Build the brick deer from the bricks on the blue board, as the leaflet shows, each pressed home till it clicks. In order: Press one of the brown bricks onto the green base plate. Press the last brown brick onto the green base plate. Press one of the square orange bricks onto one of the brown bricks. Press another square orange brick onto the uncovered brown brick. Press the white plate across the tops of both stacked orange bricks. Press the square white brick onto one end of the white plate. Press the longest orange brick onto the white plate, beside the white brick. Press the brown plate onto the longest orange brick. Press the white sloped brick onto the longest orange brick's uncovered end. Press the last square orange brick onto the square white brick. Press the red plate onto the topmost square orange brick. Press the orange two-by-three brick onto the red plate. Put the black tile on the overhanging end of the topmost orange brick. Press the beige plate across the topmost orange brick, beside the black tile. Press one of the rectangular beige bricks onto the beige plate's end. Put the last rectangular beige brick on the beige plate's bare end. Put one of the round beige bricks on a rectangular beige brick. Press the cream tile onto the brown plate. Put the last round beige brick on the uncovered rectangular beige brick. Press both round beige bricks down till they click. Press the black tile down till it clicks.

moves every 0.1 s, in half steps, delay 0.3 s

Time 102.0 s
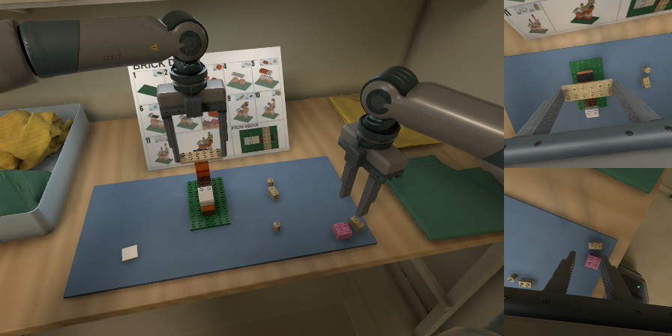C542 R552630362499600500543500410047e606564296 L466613387499600500598500520095e393542342

hold
hold
L499498498
hold
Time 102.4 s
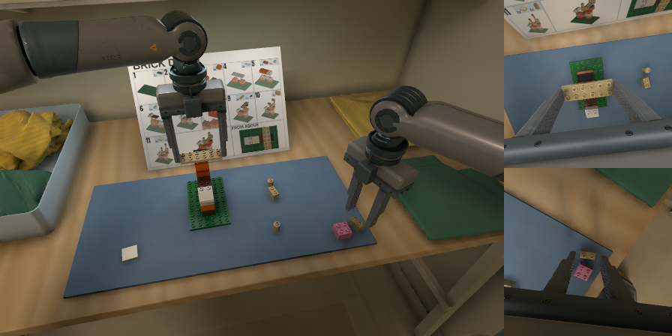C542 R556635360500600500552500415047e608565293 L466614387500600500598500520095e393542342

L498500497
L497504495
L498506497
L497504499500502500500
L499500503
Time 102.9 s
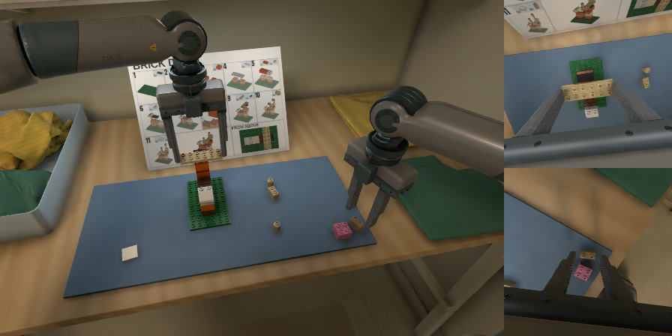C542 R556635360500600500552500414047e608565293 L466614387500600500598500520095e393542342

L496500505
L495502503
L495502499
L497500495
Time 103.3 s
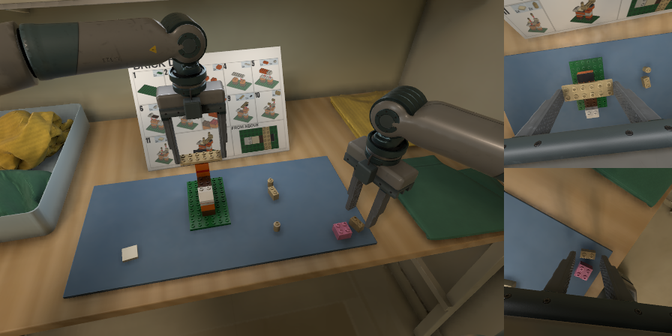C542 R556635360500600500552500414047e608565293 L466614387500600500598500520095e393543342

L498502492
L499504494
L498506497
L498512497
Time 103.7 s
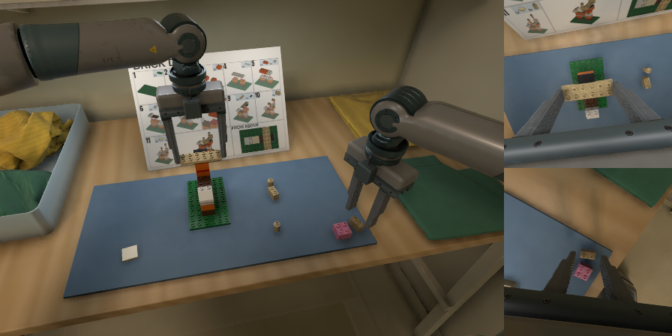C542 R556635360500600500552500414047e608565293 L465615388500600500598500519095e393543342

L498518497
L498520497
hold
L498510497
